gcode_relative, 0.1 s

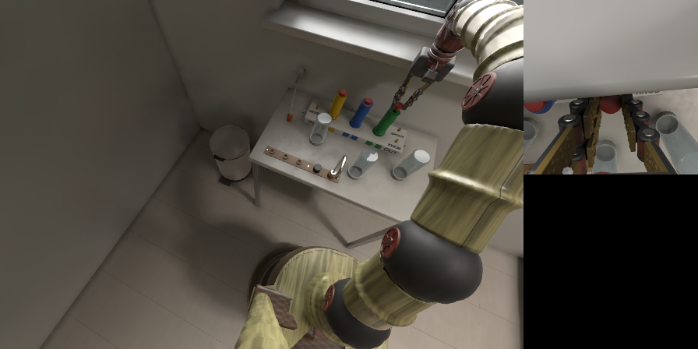R 713 -86 921, 0 0 -100, -18 -98 0, 23. Base. Camera 37 209 1500, 41 13 -90, 31 -95 0

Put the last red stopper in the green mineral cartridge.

G91 G1 X0.2 Y0.1 Z-6.4 A0.0 B0.0 C0.0 S16.8
